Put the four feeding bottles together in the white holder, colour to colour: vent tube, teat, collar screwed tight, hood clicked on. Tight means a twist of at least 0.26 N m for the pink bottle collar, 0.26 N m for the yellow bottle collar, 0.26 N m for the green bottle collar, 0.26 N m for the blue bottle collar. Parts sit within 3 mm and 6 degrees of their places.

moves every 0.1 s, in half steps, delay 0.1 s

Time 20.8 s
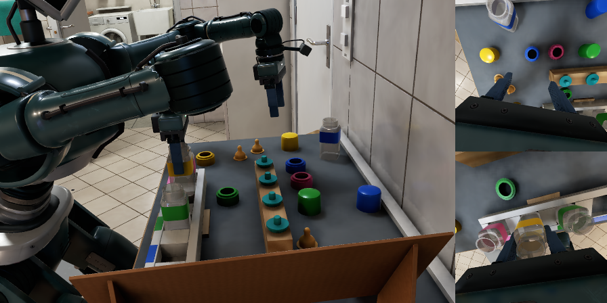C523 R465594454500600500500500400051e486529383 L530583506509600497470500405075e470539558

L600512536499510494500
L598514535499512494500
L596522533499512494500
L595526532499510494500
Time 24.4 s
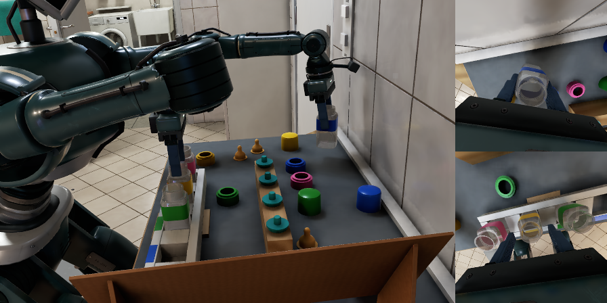C523 R466591453500600500500500400067e486528382 L557597513513599495462500408051e480545543

R559448434 L433466418499492502500e491476513
R562458429 L431470417499492502500
R566462427e467496425 L430474419499490502500
R566466427 L429478416499490502500
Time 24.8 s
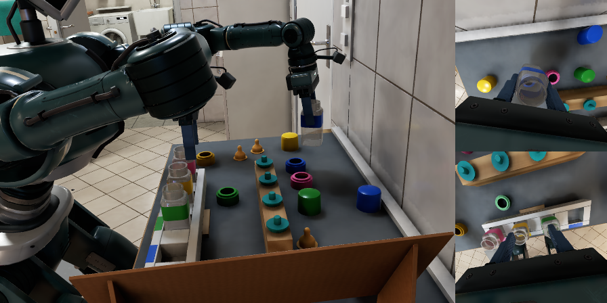C523 R477579441500600500500500400067e481525366 L544589497514599496468500405051e478540546

R566468427498502499500 L429482416499492502500
R566470427 L431484415500492500500
R567472425 L429484416502490501500
R568474423 L429486416499490502500
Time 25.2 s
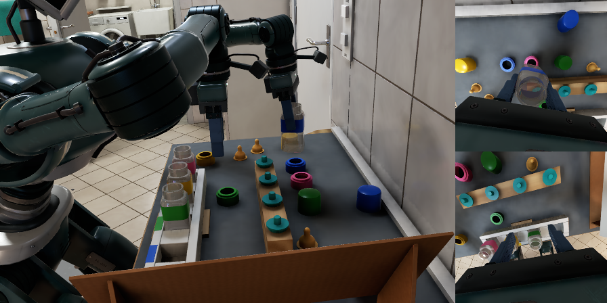C523 R493571423500600500500500400067e473526351 L527584476514599497475501403051e481537540

R568476423 L429488416499492502500e515482454
R567476425500502500500 L429490416499492502500e515480447
R567478425 L429492416500490500500
R568480423e488498486 L429496416500490500500
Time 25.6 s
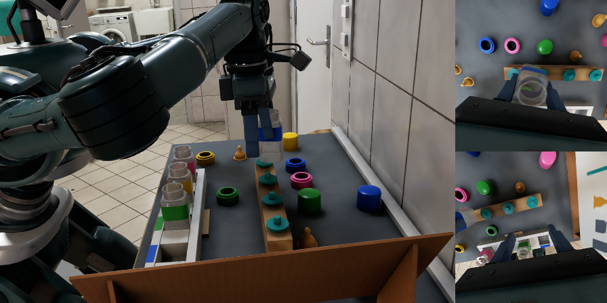C523 R506567409500600500499500400067e469527346 L514582460514599498481500402051e483534533

R568482423e491496491 L429496416499492502500
R566484427e497496498 L429498416499492502500
R556492437 L429502416500490500500
R543500452 L428506415500490500500
